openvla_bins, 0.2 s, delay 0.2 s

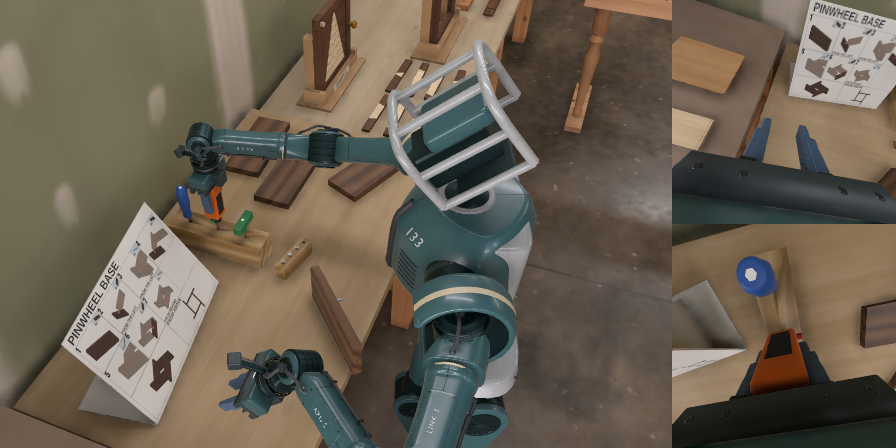R -316 -55 1857, 3 71 71, 35 -67 66, 42. L -194 316 1334, -65 37 67, 30 -68 67, 36. Base. Camera 2240, -2 -71 -71

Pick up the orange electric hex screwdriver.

128 104 108 128 128 128 73 128 128 128 128 128 128 83 128 128 128
